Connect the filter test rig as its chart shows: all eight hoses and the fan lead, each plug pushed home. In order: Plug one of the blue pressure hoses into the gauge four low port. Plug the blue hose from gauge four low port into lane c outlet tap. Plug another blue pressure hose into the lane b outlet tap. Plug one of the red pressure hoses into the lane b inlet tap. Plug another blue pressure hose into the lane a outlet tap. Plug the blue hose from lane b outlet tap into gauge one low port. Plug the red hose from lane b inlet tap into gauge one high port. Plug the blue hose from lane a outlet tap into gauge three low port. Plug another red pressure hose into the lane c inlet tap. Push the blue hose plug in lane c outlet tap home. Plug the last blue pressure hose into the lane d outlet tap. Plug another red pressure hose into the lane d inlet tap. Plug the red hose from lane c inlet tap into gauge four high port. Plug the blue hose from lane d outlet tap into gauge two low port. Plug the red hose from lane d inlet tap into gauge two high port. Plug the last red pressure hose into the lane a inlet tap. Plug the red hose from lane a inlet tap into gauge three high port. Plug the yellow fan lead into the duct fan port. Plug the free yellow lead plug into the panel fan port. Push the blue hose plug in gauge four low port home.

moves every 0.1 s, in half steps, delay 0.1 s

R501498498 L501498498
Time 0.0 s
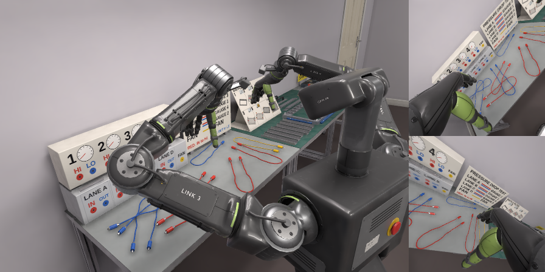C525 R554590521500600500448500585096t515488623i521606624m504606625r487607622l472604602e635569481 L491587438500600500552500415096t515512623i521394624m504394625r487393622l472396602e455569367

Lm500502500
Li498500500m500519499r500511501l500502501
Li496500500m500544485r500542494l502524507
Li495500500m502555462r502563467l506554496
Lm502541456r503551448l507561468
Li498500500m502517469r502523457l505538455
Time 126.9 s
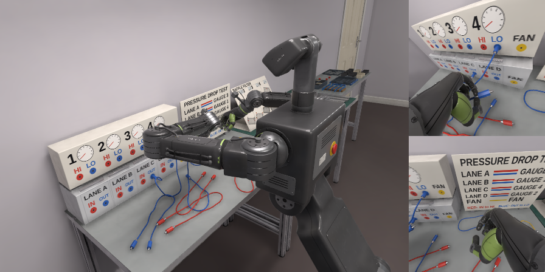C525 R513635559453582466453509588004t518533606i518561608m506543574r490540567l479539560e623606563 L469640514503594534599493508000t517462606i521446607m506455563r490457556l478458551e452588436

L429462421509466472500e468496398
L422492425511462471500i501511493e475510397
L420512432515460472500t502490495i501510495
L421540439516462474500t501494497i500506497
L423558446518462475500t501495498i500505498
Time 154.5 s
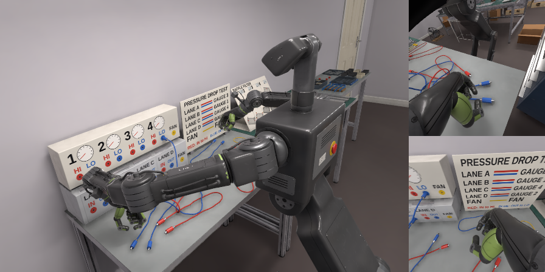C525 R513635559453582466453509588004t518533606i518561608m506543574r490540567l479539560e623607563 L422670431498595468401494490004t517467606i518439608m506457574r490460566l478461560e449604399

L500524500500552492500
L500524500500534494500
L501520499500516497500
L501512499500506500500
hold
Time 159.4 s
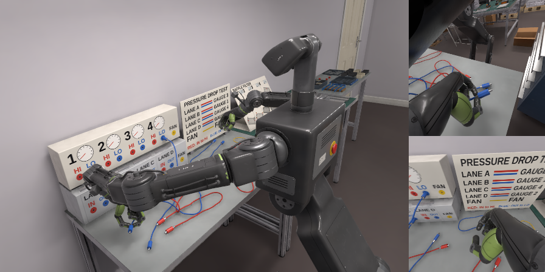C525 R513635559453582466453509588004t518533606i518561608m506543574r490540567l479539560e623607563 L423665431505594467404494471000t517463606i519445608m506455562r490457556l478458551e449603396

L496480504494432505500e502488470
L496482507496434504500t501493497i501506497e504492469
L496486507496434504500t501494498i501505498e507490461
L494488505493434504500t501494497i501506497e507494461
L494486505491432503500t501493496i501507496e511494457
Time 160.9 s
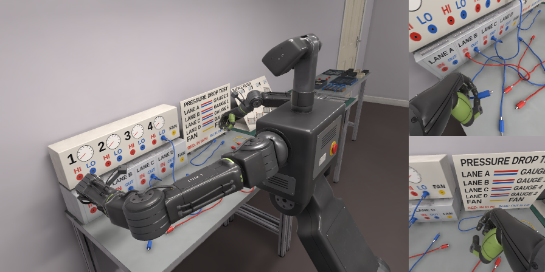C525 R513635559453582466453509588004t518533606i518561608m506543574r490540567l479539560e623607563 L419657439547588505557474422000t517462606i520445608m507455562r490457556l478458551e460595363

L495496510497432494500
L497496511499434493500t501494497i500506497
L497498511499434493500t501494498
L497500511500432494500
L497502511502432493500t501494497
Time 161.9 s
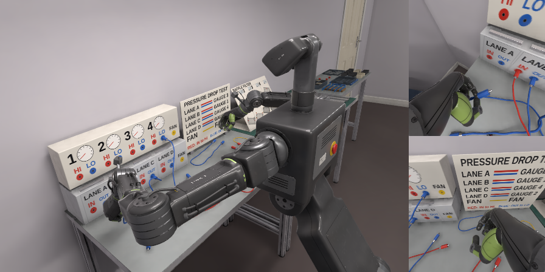C525 R513635559453582466453509588004t518533606i518561608m506543574r490540567l479539560e623607563 L415659447518583553588463528000t517462606i519445608m507455562r490457556l478458551e462595362

L489510521506432495500
L488516525506436495500i501505497
L476530539504450499500
L466546551503466500500
L457556559501482499500i501506497
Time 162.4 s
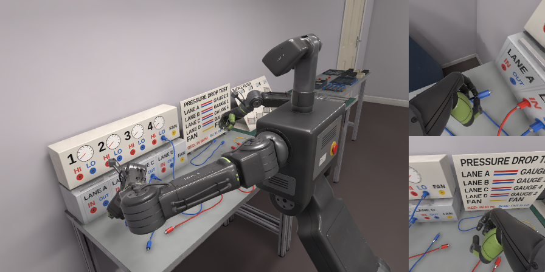C525 R513635559453582466453509588004t518533606i518561608m506543574r490540567l479539560e623607563 L407667457491580559563458566000t517462606i519445608m507455562r490457556l478458551e454600376

L453556558e477526581
L462542544t502493496i502507496
L474522527t502491496i502508496
L487508512t502490495i502509495
L497502503t501492496
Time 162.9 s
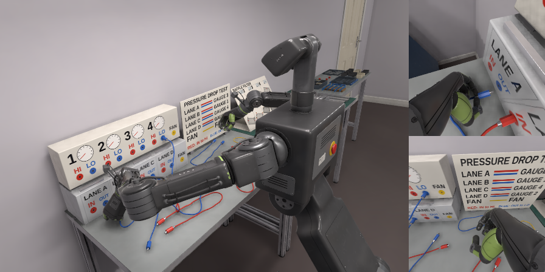C525 R513635559453582466453509588004t518533606i518561608m506543574r490540567l479539560e623607563 L398677467490580559561458567000t517461606i521445608m507455562r490457556l478458551e450605391

Lt501495498i499505497
hold
hold
hold
L494496497
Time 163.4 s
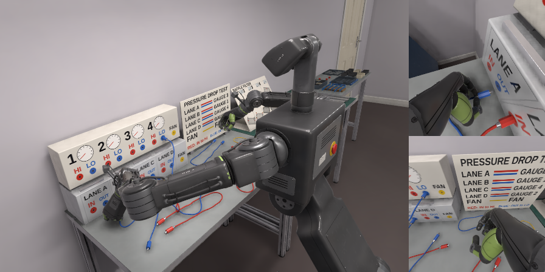C525 R513635559453582466453509588004t518533606i518561608m506543574r490540567l479539560e623607563 L398677467490580559561458567000t517462606i519444608m507455562r490457556l478458551e450605391

L487496495
L485496495
L487496498
L490496501
L493496504
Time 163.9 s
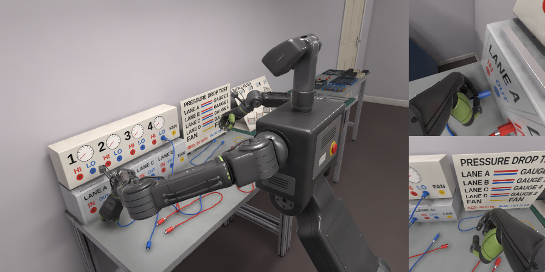C525 R513635559453582466453509588004t518533606i518561608m506543574r490540567l479539560e623607563 L394677467490580559561458567000t517462606i519444608m507455562r490457556l478458551e450605392

L493498504
L494496505
L500492506
L501486507t502494497i501507496
L501484507t502493496i501508495
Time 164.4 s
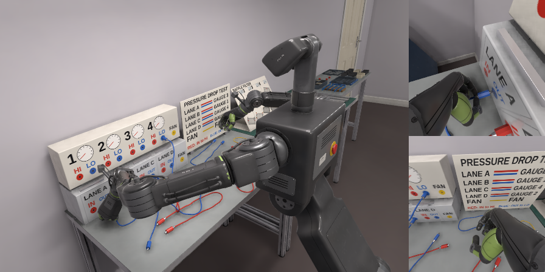C525 R513635559453582466453509588004t518533606i518561608m506543574r490540567l479539560e623607563 L393676468490580559561458567000t516461606i519444608m507455562r490457556l478458551e450606393

L501482507t502491496i502510495
L503482509t502490495i502511494
L504484507t503489494
Li503512493
hold
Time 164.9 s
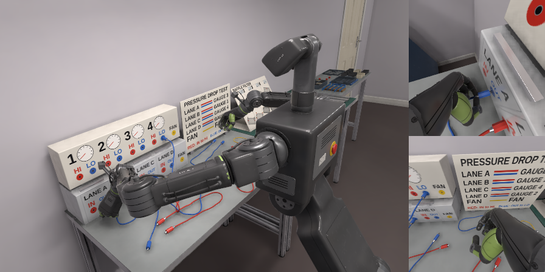C525 R513635559453582466453509588004t518533606i518561608m506543574r490540567l479539560e623607563 L394674469490580559561458567000t517461605i518444608m507455562r490457556l478458551e450605393

hold
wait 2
L498490510
L495486515
L492484518
L489484521
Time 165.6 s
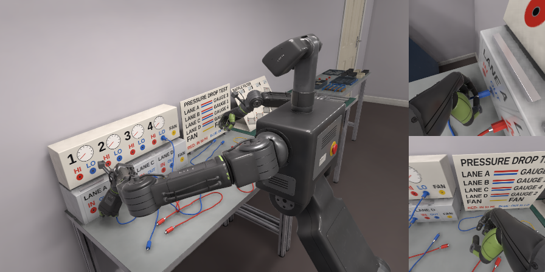C525 R513635559453582466453509588004t518533606i518561608m506543574r490540567l479539560e623607563 L393673469490581558560458568000t517461605i518444608m507455562r490457556l478458551e449605395

L488486522
L486486524
L489488521
L488488522
hold
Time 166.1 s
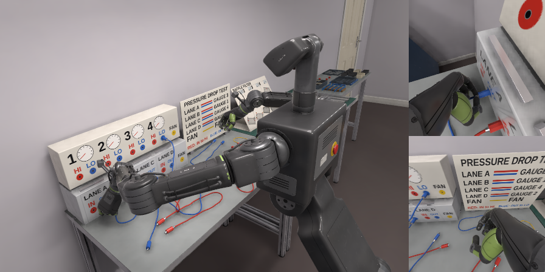C525 R514634558453582466453509588004t518533606i518561608m506543574r490540567l479539560e622607563 L393673470490581558560458568000t517461605i518444608m507455562r490457556l478458551e449605397

hold
L492488515
L497490508
L500492503
L504494499
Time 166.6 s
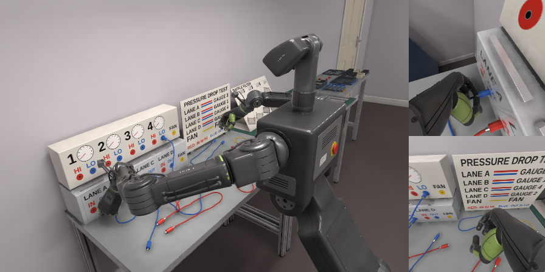C525 R513635559453582466453509588004t518533606i518561608m506543574r490540567l479539560e623607563 L393673470490580559560458568000t517461605i518444608m507455562r490457556l478458551e449605395

hold
hold
hold
Lt501491495i502511493m500500501r500500501l500500501
L503494500t501498499i501504497m500501505r500502503l501501503
Lt500507502i500495499m500503508r500502505l501502507
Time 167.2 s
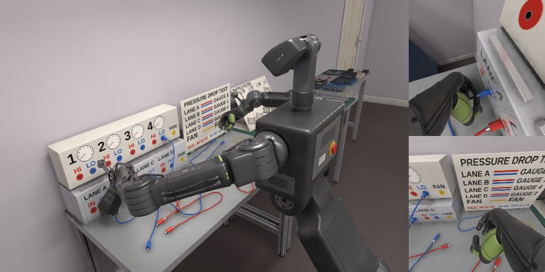C525 R513635559453582466453509588004t518533606i518561608m506543574r490540567l479539560e623607563 L393673470490580559561458567000t518461605i518444608m507455563r490457556l478458551e449605394

Lt500510502i499492500m500501507r500502508l500501505
Lt500510502i499492500l500501503
Lt500505500i499495500m500499505r500500504l500500502
Li500499500r500500503
Ll500500502
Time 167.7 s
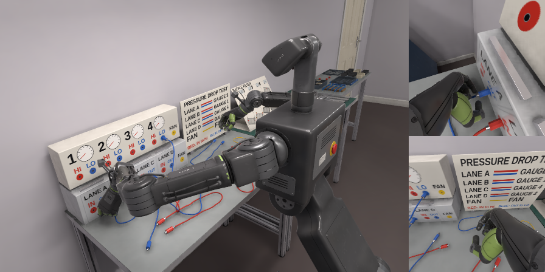C525 R513635559453582466453509588004t518533606i518561608m506543574r490540567l479539560e623607563 L393672470490580559561458567010t518471607i517435608m507456573r490460565l478460558e449605394

L506488495499502501500i500501500e499488496
L516464488497504503500
L538448497493508507500
L567448519487516512500
L589458543485520516500r500500499
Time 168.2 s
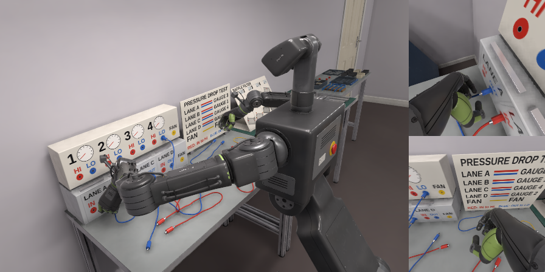C525 R513635559453582466453509588004t518533606i518561608m506543574r490540567l479539560e623607563 L401664471490583555568465565010t518471606i517435608m507456574r490460567l478461559e449600391

L596470559485520516500e493492539
L595480567485520516500t500498499i500502499e492498559
L595488570487518515500t500494498i501506498m500500498r500500498l501500499e493500572
L598496570488516514500t500498499i500502499m500500499r499500500l501500500e497506579
L597496571491516514500t500494498i501505498m500500498r500500498l500500498e504510592
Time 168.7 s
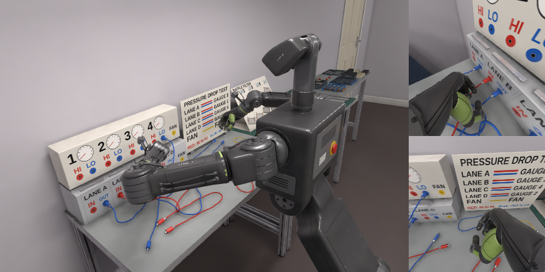C525 R513635559453582466453509588004t518533606i518561608m506543574r490540567l479539560e623607563 L424659487486587547581483556005t518467605i518439607m507456573r490460565l479461559e448600407

L595502570491516514500t500501500i500501500m500500501r500500501l500500501e511514597
L595504573492514512500t500496499i501505499m500500499r500499499l500500499e518514601
L594508574494512511500t500502501i500500501m500500501r500500501l500500501e526516604
L592512573494512511500t500502502i500498502r500500501e536518606
L591518571497508508500i499496502e543522599
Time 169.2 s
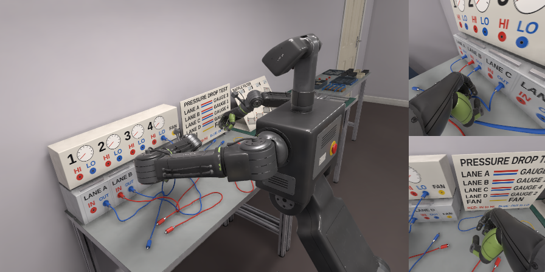C525 R513635559453582466453509588004t518533606i518561608m506543574r490540567l479539560e623607563 L452661509481589541590498544002t518466605i519441607m507456573r490460565l478461559e453604434

L590524570e552530594
L583534565e558532586
L574546556e560536573
L558548542i500503498e551534551
L537542523t499500500i501505497e533526529
